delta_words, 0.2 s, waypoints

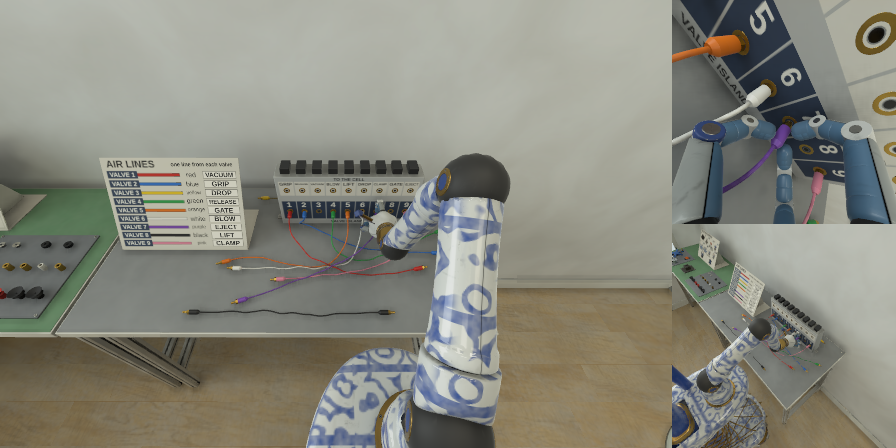R 141 677 652, -4 46 89, 86 -43 26, 21, tips 0 -19 133, 16 9 132, -16 10 132. Base. Head 0 48. Camera 1594, 0 74 67, 100 0 0

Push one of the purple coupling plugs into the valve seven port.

R left 1 down 2 near 12 tipaway 8 cw 1 open 1t500499500i501501500m500500500 E500500
